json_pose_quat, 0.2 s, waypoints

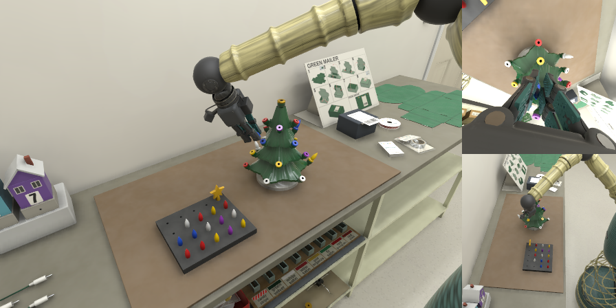R 744 6 1068, 5 -50 -86, 71 -59 38, 12. Base. Camera 126 377 1466, 76 -37 -54, -47 -88 -5
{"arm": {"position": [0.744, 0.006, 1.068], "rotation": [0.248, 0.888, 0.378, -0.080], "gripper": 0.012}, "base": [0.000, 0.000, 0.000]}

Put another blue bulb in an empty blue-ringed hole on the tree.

{"arm": {"position": [0.741, -0.001, 1.061], "rotation": [0.242, 0.890, 0.378, -0.078], "gripper": 0.000}}
